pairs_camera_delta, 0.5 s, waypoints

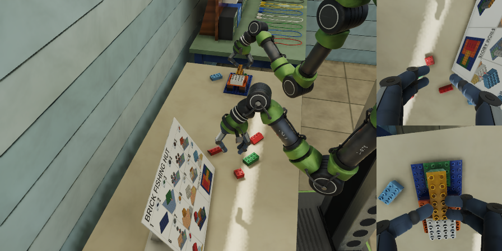R 280 -310 1648, 5 75 66, 96 16 -25, 17, tips 0 -18 128, 12 17 129, -12 17 129. L 158 82 1094, 5 74 67, -100 4 3, 35, tips 0 27 145, 12 -25 147, -12 -25 147. Base. Camera 1724, -4 -74 -67

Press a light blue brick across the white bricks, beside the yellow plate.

R: position x=-108 y=+109 z=-117 rotation rx=-1.7 ry=-25.4 rz=-22.3 grip=+4 thumb thumb_x=+0 thumb_y=-2 thumb_z=+2 index index_x=+0 index_y=+2 index_z=+2 middle middle_x=+0 middle_y=+2 middle_z=+2 | L: position x=+0 y=+0 z=+0 thumb thumb_x=+0 thumb_y=+1 thumb_z=+0 index index_x=+0 index_y=-1 index_z=+0 middle middle_x=+0 middle_y=+0 middle_z=+0 | base forward=+0 left=+0 turn_left=+0.0
